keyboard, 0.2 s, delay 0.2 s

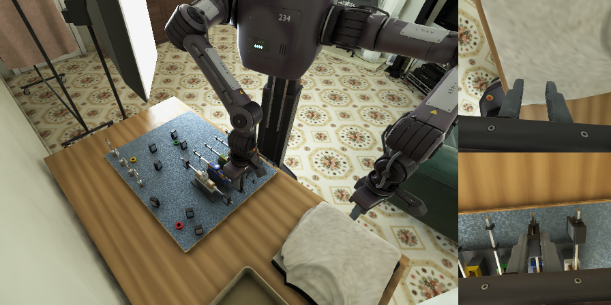R 37 686 501, 0 100 -1, -71 -1 -70, 14. L 370 616 350, 0 100 0, -88 0 -48, 28. Base. Camera 1542, 0 73 69, 100 0 0

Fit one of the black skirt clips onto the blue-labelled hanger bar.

R> f6 x14
